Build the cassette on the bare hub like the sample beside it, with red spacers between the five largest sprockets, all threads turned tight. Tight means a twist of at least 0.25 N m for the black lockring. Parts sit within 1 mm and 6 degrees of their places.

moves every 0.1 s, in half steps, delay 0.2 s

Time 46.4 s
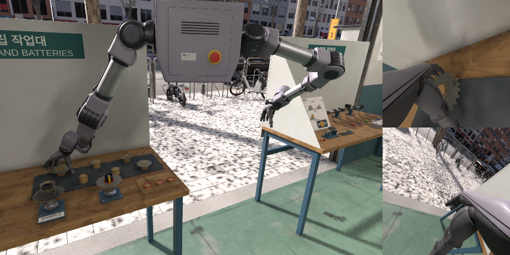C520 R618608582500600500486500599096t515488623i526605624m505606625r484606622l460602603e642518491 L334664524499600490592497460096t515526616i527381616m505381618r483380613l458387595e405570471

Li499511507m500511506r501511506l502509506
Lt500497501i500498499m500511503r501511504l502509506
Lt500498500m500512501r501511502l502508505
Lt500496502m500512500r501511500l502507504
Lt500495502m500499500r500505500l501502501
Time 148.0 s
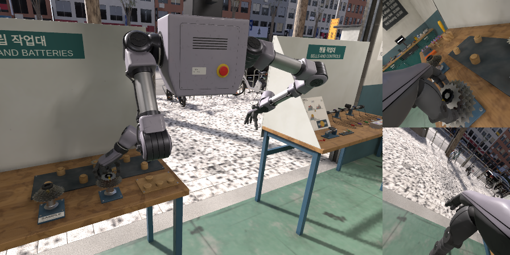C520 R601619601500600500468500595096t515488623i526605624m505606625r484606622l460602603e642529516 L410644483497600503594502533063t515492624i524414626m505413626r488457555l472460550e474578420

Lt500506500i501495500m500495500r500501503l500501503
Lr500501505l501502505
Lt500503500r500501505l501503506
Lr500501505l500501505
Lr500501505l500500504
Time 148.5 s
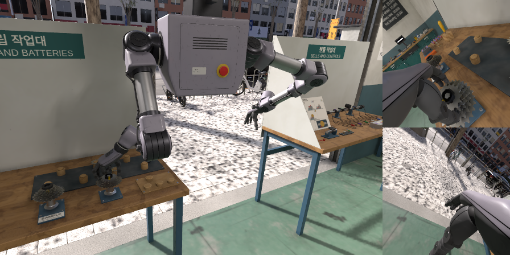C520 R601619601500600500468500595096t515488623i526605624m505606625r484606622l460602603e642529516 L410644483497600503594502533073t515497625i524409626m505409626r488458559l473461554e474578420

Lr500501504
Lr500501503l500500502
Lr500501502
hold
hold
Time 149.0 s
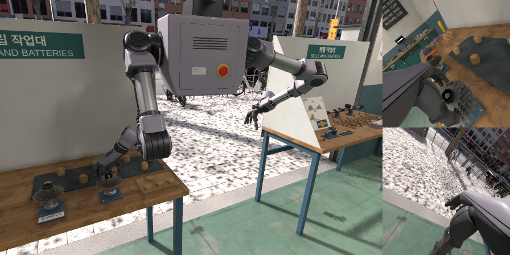C520 R601619601500600500468500595096t515488623i526605624m505606625r484606622l460602603e642529516 L410644483497600503594502533074t515498624i525409626m505408626r489460566l473462560e474578420

L500480500t500497500i500503500m500503500
L496462505i500501500m500501499
L484460526t500492500i500503500m500504499r500500497l500500498
L468470552500502500500t500499500i500501500m500502500r500501500l500501500
L453482575t500497500i500502500m500502500r500501500
L446494582497502500500t500502500i500500499m500500501r500500502l500500501
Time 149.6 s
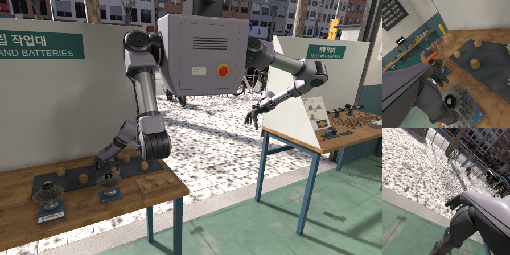C520 R601619601500600500468500595096t515488623i526605624m505606625r484606622l460602603e642529516 L407637488497600503595502532065t515492625i524412626m505412625r489460565l473462559e471581423

L445500585497502500500i500500499
L445500588497502500500i500499500
L445500585
L445500588500502500500
L445498588500502500500m500500499
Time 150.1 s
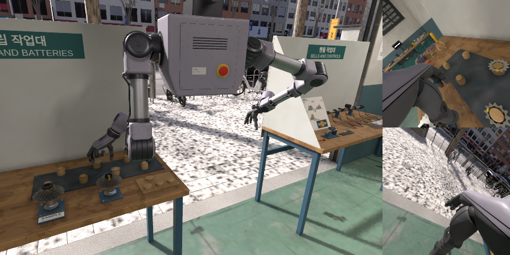C520 R601619601500600500468500595096t515488623i526605624m505606625r484606622l460602603e642529516 L392636511498600501595502531067t515494625i524411625m505412626r489460567l473462560e455591445

L445500588500502500500
L443504586498502501500
L447512584
L452532578500502500500
L458552566
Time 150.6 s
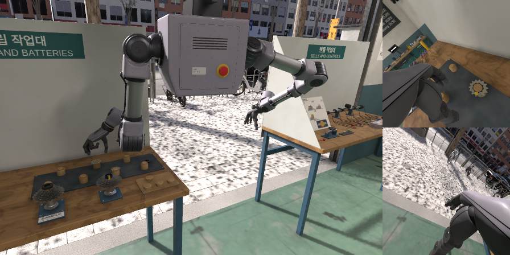C520 R601619601500600500468500595096t515488623i526605624m505606625r484606622l460602603e642529516 L378637534498600500596502530067t515494625i524411625m505412625r489460567l473462560e442592469

L471562545
L482560530
L493550515
L498538504
L500520500
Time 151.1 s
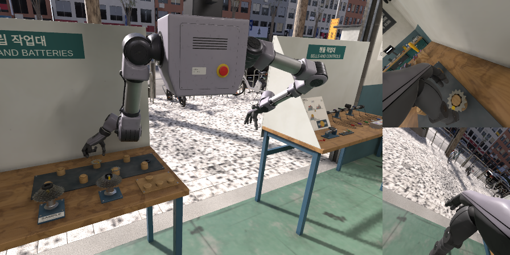C520 R601619601500600500468500595096t515488623i526605624m505606625r484606622l460602603e642529516 L371652546498600500596502529067t515494625i524411625m505412625r489460567l473462560e437589484

L500508500500500500500
L500500500
hold
hold
hold
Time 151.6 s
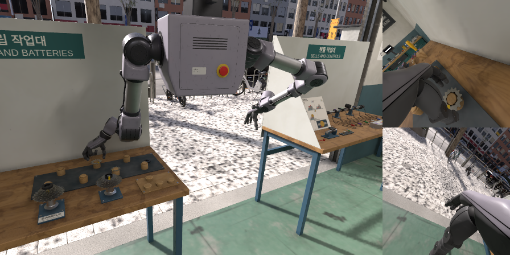C520 R601619601500600500468500595096t515488623i526605624m505606625r484606622l460602603e642529516 L370654546498600500596502529067t515494625i524411625m505412625r489460567l473462560e437589485

L500506500
L500512500
L500516500
L500516500
L500516500
L500514500
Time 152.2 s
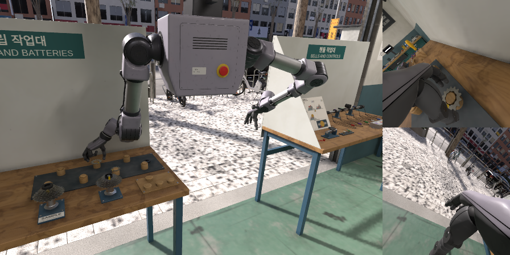C520 R601619601500600500468500595096t515488623i526605624m505606625r484606622l460602603e642529516 L370657546498600500596502529067t515494625i524411625m505412625r489460567l473462560e437589485

L500510500
hold
hold
hold
Lt500497500i500504500m500503500
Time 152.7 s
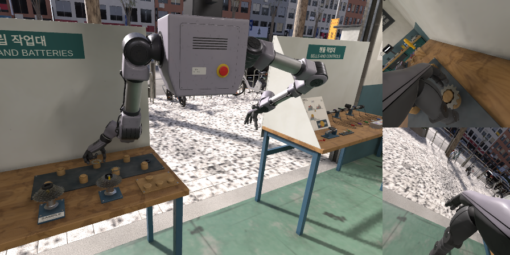C520 R601619601500600500468500595096t515488623i526605624m505606625r484606622l460602603e642529516 L370659546498600500596502529067t515494625i524411625m505412625r489460567l473462560e437589486

Lt500494500i499507500m500505500
Lt500491500i500505500
Lt500496500i500505500m500505500
Lt500497500i500505500m500505500
Lt500502500m500505500
Lt501497500i500501500m500501500r500500499
Lt501491499i500501500r500500497l500500498
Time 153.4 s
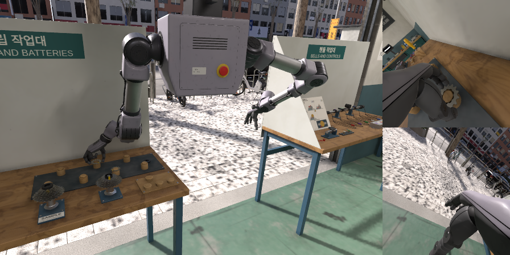C520 R601619601500600500468500595096t515488623i526605624m505606625r484606622l460602603e642529516 L370659546498600500596502529054t515488625i524419625m505419625r489460567l473462560e437589486

Lt501488499m500501500
Lt500489499i500504500m500504500r500500497l500500497
Li500506499m500506499r500500497
Lr500500497l500500498
Lr500500497l500500498
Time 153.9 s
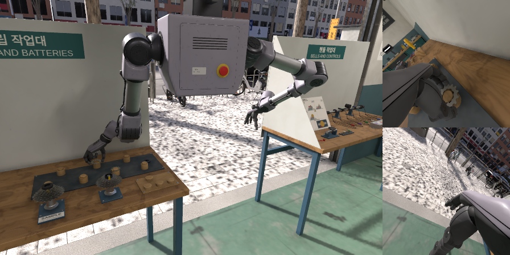C520 R601619601500600500468500595096t515488623i526605624m505606625r484606622l460602603e642529516 L370659546498600500596502529052t515486624i524418626m505418626r489460563l473462557e437589486

Lr500500497l500500498
hold
L500488500i500505500r500499497l500499498
L500470500
L504448492500502500500
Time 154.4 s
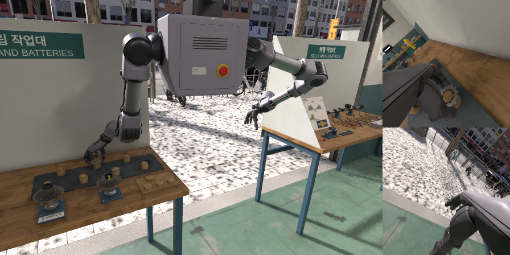C520 R601619601500600500468500595096t515488623i526605624m505606625r484606622l460602603e642529516 L370659546498600500596502529052t515486624i524419625m505419625r489460559l473462554e437589486

L511426480500504500500r500499499l500499498
L522420462500506500500
L532426448499508498500
L542442434497512500500r500499499l500499499
L549466424498516501500
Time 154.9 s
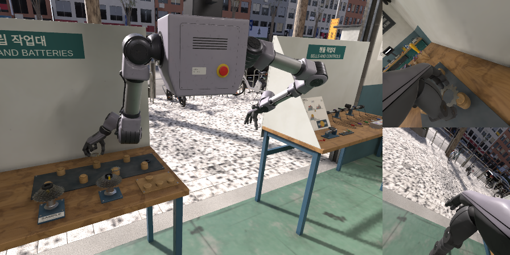C520 R601619601500600500468500595096t515488623i526605624m505606625r484606622l460602603e642529516 L374643541498600500597502526052t515486624i524419625m505419625r488458556l472461552e440592473

L556488416500516500500
L557498411500516500500
L555500412500518500500
L555500415499518498500
L557502414499518498500
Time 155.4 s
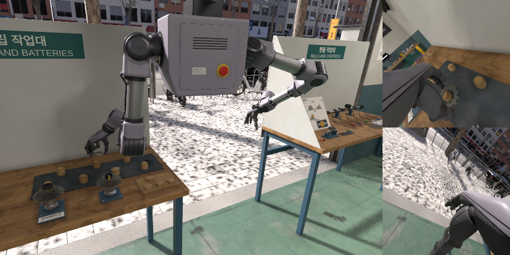C520 R601619601500600500468500595096t515488623i526605624m505606625r484606622l460602603e642529516 L387636519497600500599502512052t515486624i524419625m505419625r488457556l472460551e451591445

L555502415500516500500
L555500412500518500500
L555500415500522500500
L550504421500522500500
L545510429502520499500
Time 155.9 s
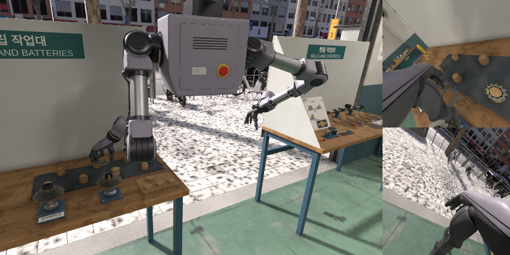C520 R601619601500600500468500595096t515488623i526605624m505606625r484606622l460602603e642529516 L402636496498600500600502494052t515486624i524419625m505419625r488457555l472460551e465579418

L531518451502514499500
L515526477
L505524494500502500500
L500512500
hold
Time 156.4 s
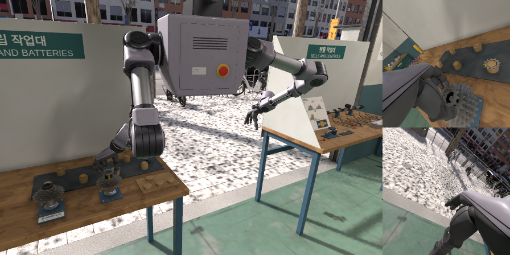C520 R601619601500600500468500595096t515488623i526605624m505606625r484606622l460602603e642529516 L411640483498600501598502481052t515486624i524419625m505419625r488457555l472460551e471569407

hold
hold
hold
L500502500
L499504498
L499504498
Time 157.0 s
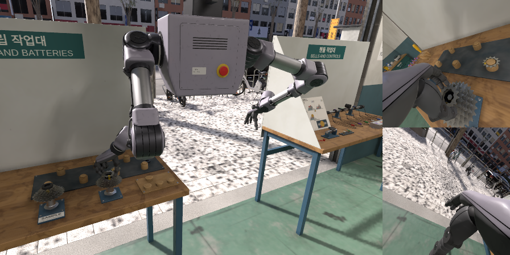C520 R601619601500600500468500595096t515488623i526605624m505606625r484606622l460602603e642529516 L411641483498600501598502481052t515486624i524419625m505419625r488457555l472460551e470569407

hold
L500502500
hold
hold
L500500500500502500500
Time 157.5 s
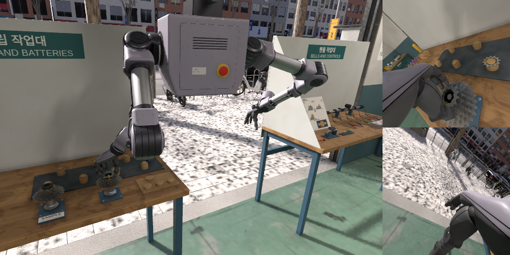C520 R601619601500600500468500595096t515488623i526605624m505606625r484606622l460602603e642529516 L410642482498600501598502481052t515486624i524419625m505419625r488457555l472460551e470569407

hold
hold
hold
L500502500
hold
hold
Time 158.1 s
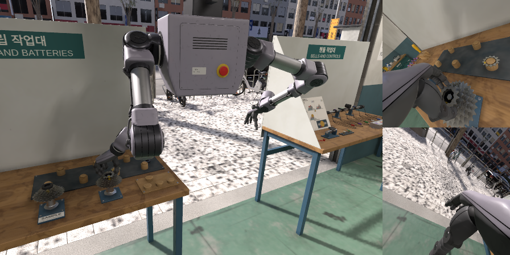C520 R601619601500600500468500595096t515488623i526605624m505606625r484606622l460602603e642529516 L410642482498600501598502480052t515486624i524419625m505419625r488457555l472460551e470569407

hold
hold
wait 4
L500496500t502490499
L498494501
hold
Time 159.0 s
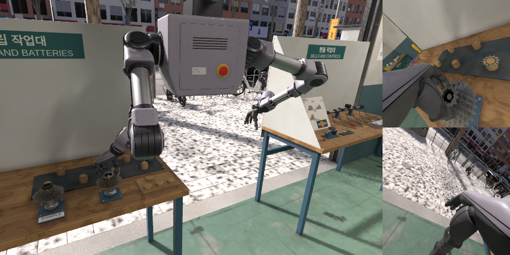C520 R601619601500600500468500595096t515488623i526605624m505606625r484606622l460602603e642529516 L410642482498600501598502480052t515486624i524419625m505419625r488457555l472460551e470569407

L500498500500498500500
hold
hold
hold
L500502500
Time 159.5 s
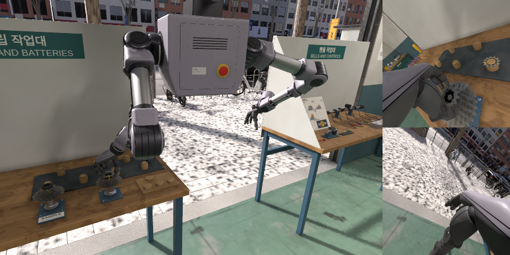C520 R601619601500600500468500595096t515488623i526605624m505606625r484606622l460602603e642529516 L410641483498600501598502481052t516486624i524419625m505419625r488457555l472460551e470569407

hold
L500502500t500490499
L500502500
hold
L500502500
hold
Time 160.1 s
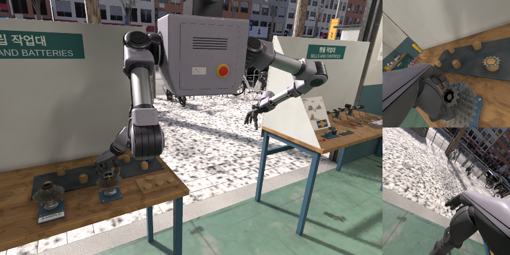C520 R601619601500600500468500595096t515488623i526605624m505606625r484606622l460602603e642529516 L410642483498600501598502481052t515486624i524419625m505419625r488457555l472460551e470569407

hold
hold
hold
L500502500
hold
L500500500
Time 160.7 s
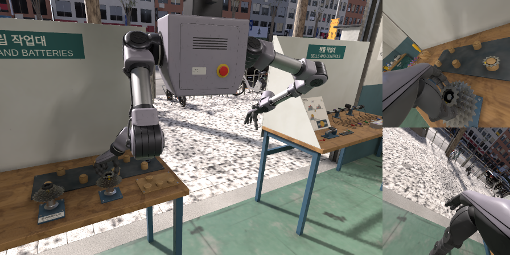C520 R601619601500600500468500595096t515488623i526605624m505606625r484606622l460602603e642529516 L410642483498600501598502481052t515486624i524419625m505419625r488457555l472460551e470569407

hold
hold
hold
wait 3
L500496500
L498494501
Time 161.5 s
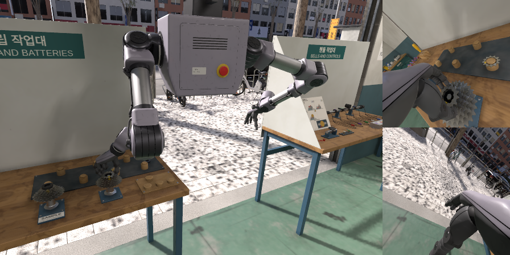C520 R601619601500600500468500595096t515488623i526605624m505606625r484606622l460602603e642529516 L410642483498600501598502481052t515486624i524419625m505419625r488457555l472460551e470569407

L498494501497500500500
L500498503493502497500
hold
L500500500497500500500
hold
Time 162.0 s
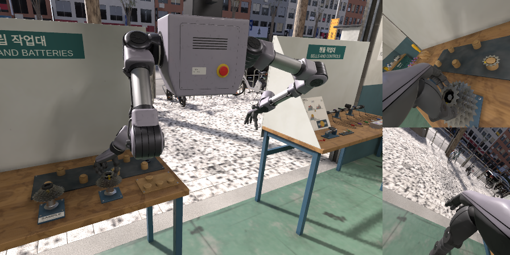C520 R601619601500600500468500595096t515488623i526605624m505606625r484606622l460602603e642529516 L410641483499600498598500480052t515486624i524419625m505419625r488457555l472460551e470570408

hold
Lt499491499i500505500
L498502501
hold
L500502500
L500502500
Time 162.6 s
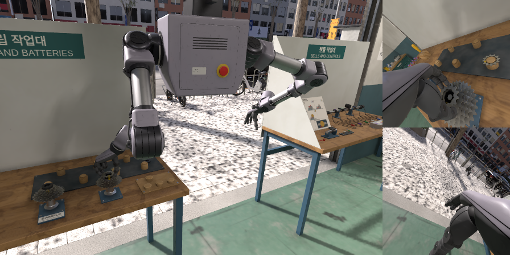C520 R601619601500600500468500595096t515488623i526605624m505606625r484606622l460602603e642529516 L410642483499600497598500481052t514486624i524419625m505419625r488457555l472460551e470571408

Lt502490499
hold
L500502500
hold
hold
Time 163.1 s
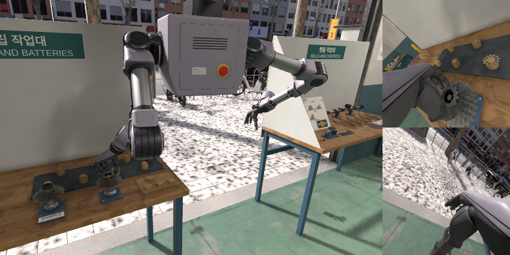C520 R601619601500600500468500595096t515488623i526605624m505606625r484606622l460602603e642529516 L410642483499600497598500481052t514486624i524419626m505419625r488457555l472460551e469571408

hold
hold
L500500500
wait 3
L500498500
L500496500501500502500
L502496499502498503500
L503498498505496504500
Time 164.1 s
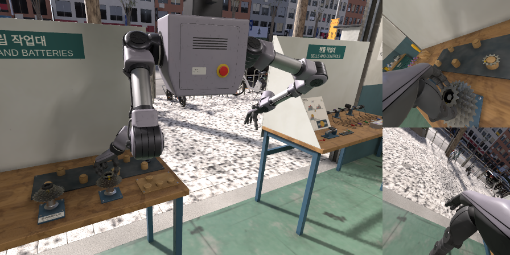C520 R601619601500600500468500595096t515488623i526605624m505606625r484606622l460602603e642529516 L410642483499600497598501481052t514486624i524419626m505419625r488457555l472460551e470571408

L502500499504496502500
hold
hold
hold
hold
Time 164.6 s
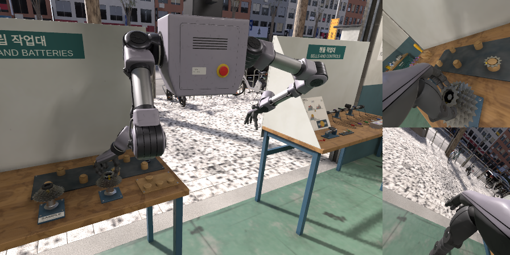C520 R601619601500600500468500595096t515488623i526605624m505606625r484606622l460602603e642529516 L410642483497600500598503483052t514486624i524419626m505419625r488457555l472460551e471570408

L500502500
L500504500
hold
hold
hold
L500500500
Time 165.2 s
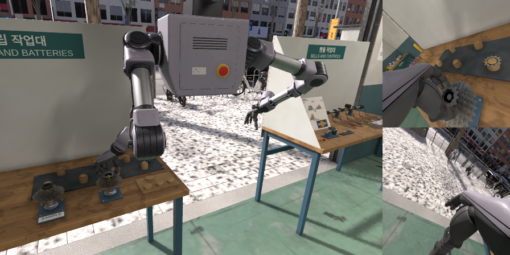C520 R601619601500600500468500595096t515488623i526605624m505606625r484606622l460602603e642529516 L410642483497600500598503483052t514486624i524419626m505419625r488457555l472460551e471570408

L500502500
hold
hold
hold
hold
hold
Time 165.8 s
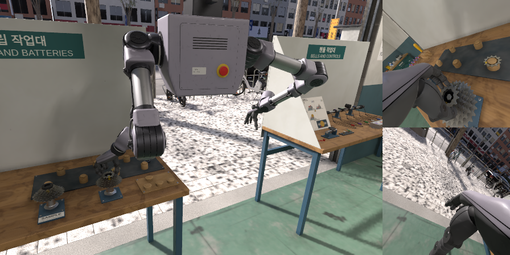C520 R601619601500600500468500595096t515488623i526605624m505606625r484606622l460602603e642529516 L410642483497600500598503483052t514486624i524419626m505419625r488457555l472460551e471570408

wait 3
L500496500
L500494500
L498496501
L498498501500502500500
hold
L500500500500502500500
